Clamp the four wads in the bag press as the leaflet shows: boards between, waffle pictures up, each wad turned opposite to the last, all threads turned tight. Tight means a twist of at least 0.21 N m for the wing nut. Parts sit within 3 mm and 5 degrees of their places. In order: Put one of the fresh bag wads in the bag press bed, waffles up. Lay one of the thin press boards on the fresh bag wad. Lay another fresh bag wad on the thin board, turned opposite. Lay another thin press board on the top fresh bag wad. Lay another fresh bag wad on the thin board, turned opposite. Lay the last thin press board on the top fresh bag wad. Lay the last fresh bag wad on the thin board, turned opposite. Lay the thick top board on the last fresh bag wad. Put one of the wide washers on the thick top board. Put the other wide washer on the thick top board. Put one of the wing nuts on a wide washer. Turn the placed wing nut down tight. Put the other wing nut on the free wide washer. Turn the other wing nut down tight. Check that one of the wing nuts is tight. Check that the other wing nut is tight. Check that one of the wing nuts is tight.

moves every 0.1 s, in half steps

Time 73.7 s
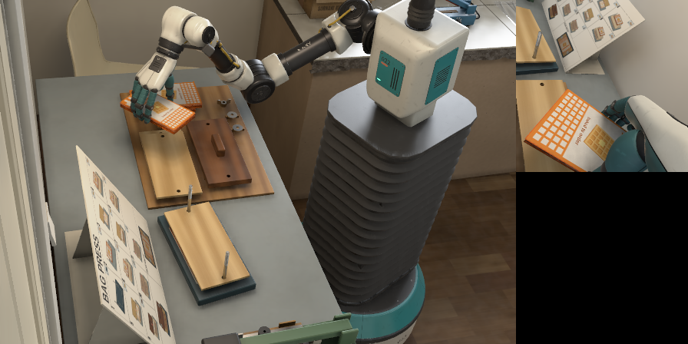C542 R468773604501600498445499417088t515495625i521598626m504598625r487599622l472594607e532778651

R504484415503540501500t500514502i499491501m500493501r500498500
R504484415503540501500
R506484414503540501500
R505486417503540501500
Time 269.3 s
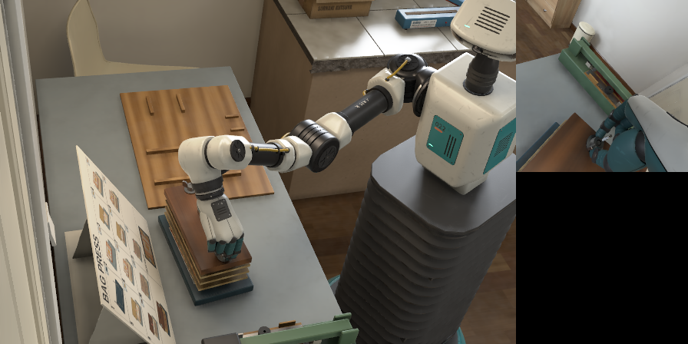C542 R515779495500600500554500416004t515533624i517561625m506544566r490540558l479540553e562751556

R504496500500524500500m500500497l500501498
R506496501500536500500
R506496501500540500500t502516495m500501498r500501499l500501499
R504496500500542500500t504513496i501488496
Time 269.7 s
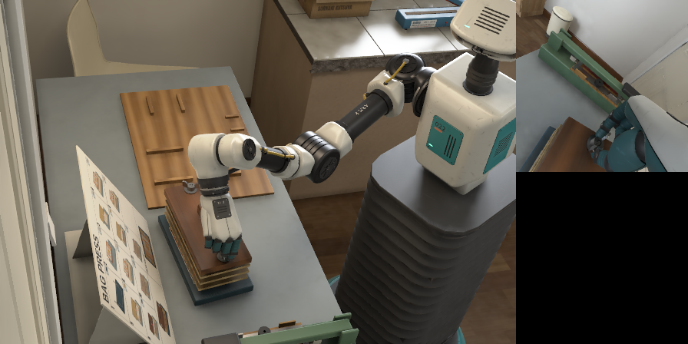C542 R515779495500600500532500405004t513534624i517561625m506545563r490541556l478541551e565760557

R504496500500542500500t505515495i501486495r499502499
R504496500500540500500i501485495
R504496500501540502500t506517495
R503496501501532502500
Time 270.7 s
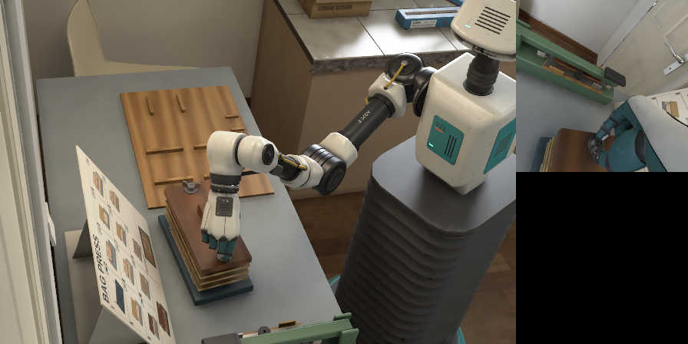C542 R516779495501600500500500400004t510534624i516560625m507545562r490543556l478542551e570769556

R498498501t513519494
hold
hold
R498498501499518503500
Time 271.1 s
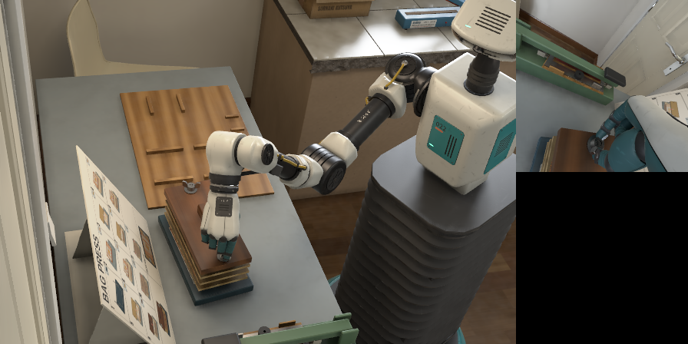C542 R516779495501600500500500400004t511534624i516560625m507545562r490543556l478542551e570769557

R497498499500536504500
R497498499500544504500
R498498501501540502500t514520493
R497498502501528502500
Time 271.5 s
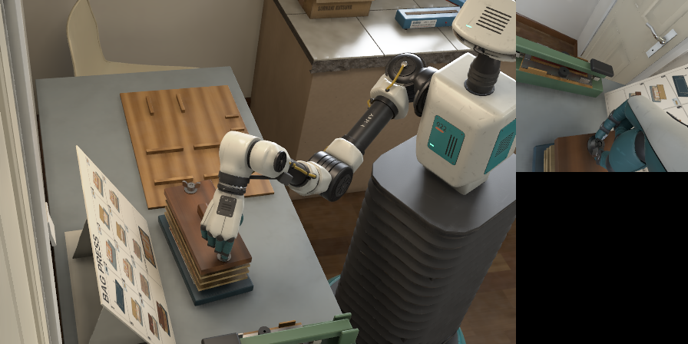C542 R516779494500600500475500403003t507534624i517559625m507545562r490543556l478542551e574773555

hold
hold
hold
R497498502501518502500
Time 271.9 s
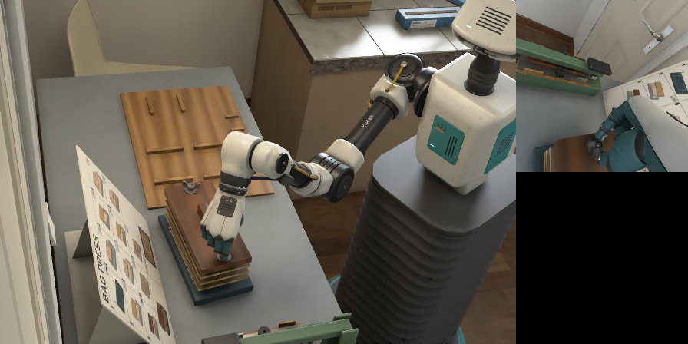C542 R516779494500600500473500404003t507534624i517558625m507545562r490543556l478542551e575773554

R497498502501528502500
R497498502501524502500
R496498505501514502500
hold
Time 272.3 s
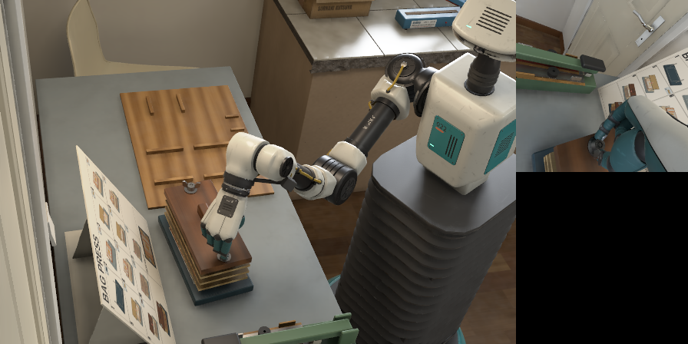C542 R516779494500600500463500407002t504534623i517558625m507545562r490543556l478542551e577774554

hold
R494498506501494502500t510510498i500493498
R493498507501478502500t500499500i500499500
R493498507501468502500t500498500i500502500
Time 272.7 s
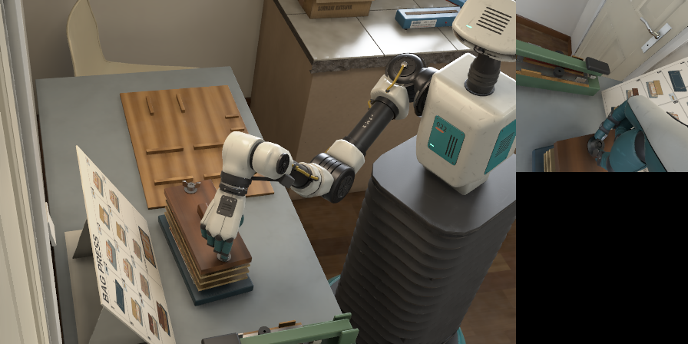C542 R516779494500600500474500403004t506532624i518559625m507545563r490543556l478542551e575773554

R493498507501464502500t498496500i499504500
R494500506501462502500t502490500i499511500m500499503r500499502l500499501
R496498505501462502500t506490501i498514500m500499507r501497503l500499503
R498498504500462500500t508494501i497515500m500498507r500498506
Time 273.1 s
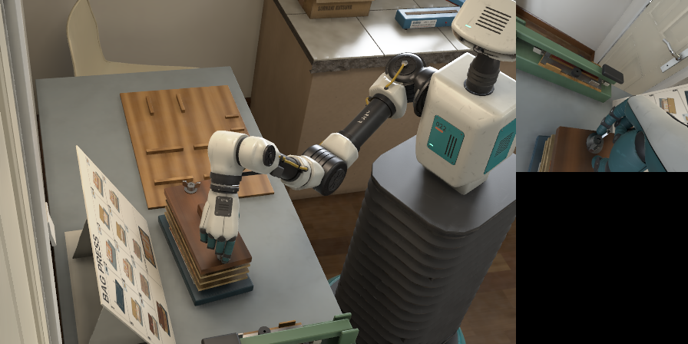C542 R515779495499600501500501400019t509523624i517570625m507544568r490540558l478541553e570770556

R498494501500462500500t506498500i497511500m500500506r500499504l501499505
R503484501498474501500t504500500i497506500m500500505r500500503
R506472499498486501500i499498500r500500502l500500503
R504460500500494500500i501494500r500500502l500500502
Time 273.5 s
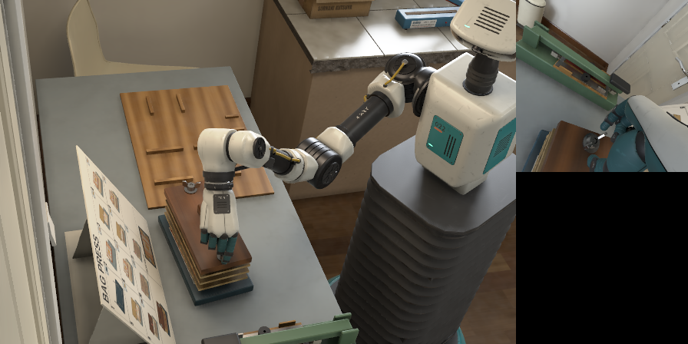C542 R514776495499600500516500401022t514522624i514576625m507543573r490540563l478540557e567765557

R503452501500494500500t501500500r500500502
R503452501500494500500r500500502
R503456501r500500502l501500501
R504472500500498500500
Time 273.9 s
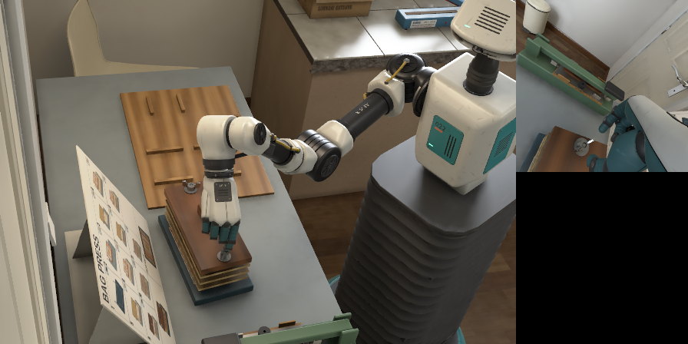C542 R514767495499600500520500402020t515523624i515572625m507543574r490540565l479540559e565758556

R504486500l500499501
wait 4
Rl501500500
hold
hold
R500496512500506500500
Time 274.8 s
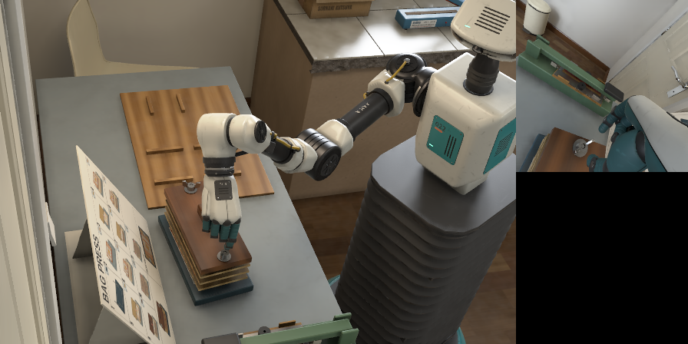C542 R514767495499600500520500402020t515523624i515572625m507543574r490540566l479539560e564757556

R494496525500516500500
R489496540500524500500
R486496549500530500500
R483496555500534500500
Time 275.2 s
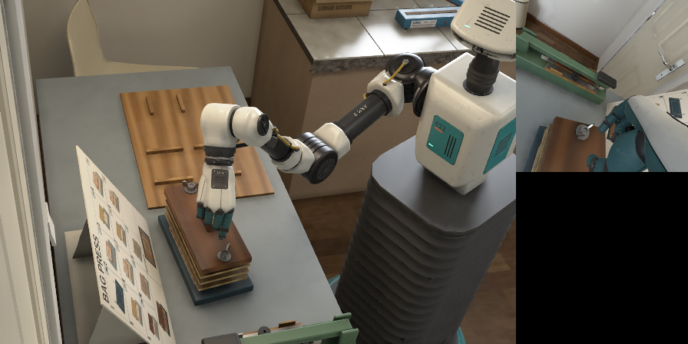C542 R511767503499600500502500400020t515523624i515572625m507543574r490540566l479539560e564763559

R480496559502536499500
R480496559502536499500
R480496559503538501500
R480496559500538500500
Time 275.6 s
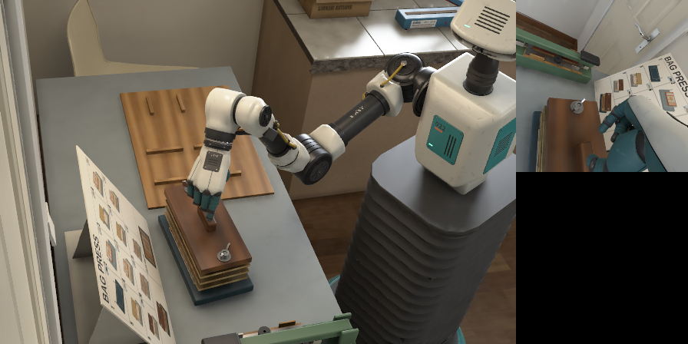C542 R506767515499600500476500403020t515523624i515572625m507543574r490540566l479539560e562770565

R480496559500538500500
R479500560500538500500
R479500560502536499500
R477502561502536499500
